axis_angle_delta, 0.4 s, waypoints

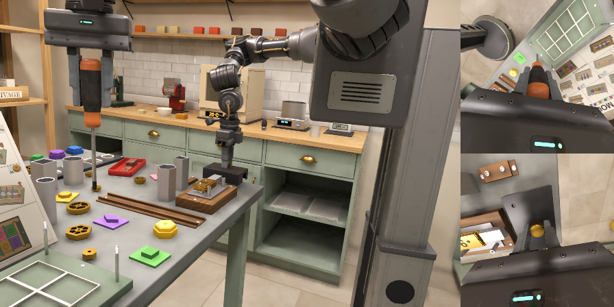R 378 -231 74, 0 0 -100, -18 -98 0, 27. L 461 399 329, 0 0 -100, 93 37 0, 29. Base. Camera 149 869 388, 19 -95 -24, -97 -21 7

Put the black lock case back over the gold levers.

right position: 0.1 0.8 11.2; rotation: 0.01 -0.02 1.00 4.2; gripper: 0.0
left position: -0.1 0.1 0.0; rotation: -0.30 -0.95 0.06 0.1; gripper: 0.0
base: 0.0 0.0 0.0
